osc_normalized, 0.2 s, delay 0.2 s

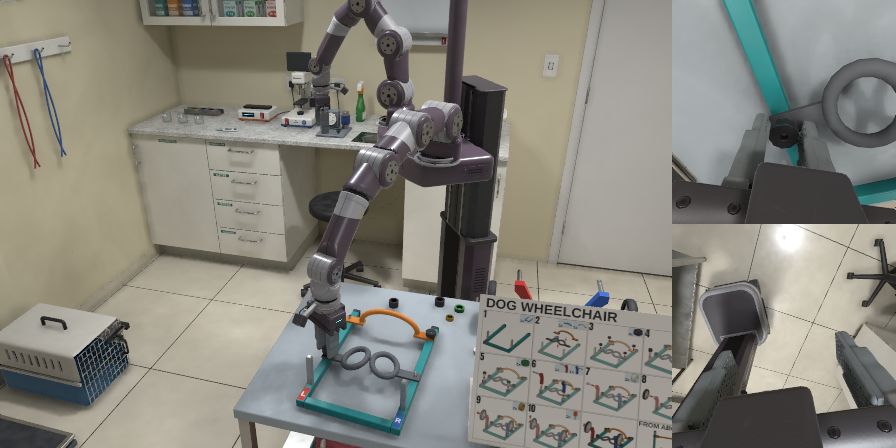R 279 -386 335, 0 0 -100, 0 -100 0, 94. L 461 517 46, 1 0 -100, -43 90 -1, 31. Base. Camera 653 1548 898, -19 -88 -44, -97 22 -2

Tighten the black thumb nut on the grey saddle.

[0.000, 0.000, 0.000, 0.000, 0.000, 0.000, -1.00, 0.000, 0.000, 0.000, 0.000, 0.000, 0.000, 0.99, 0.000, 0.000, 0.000]
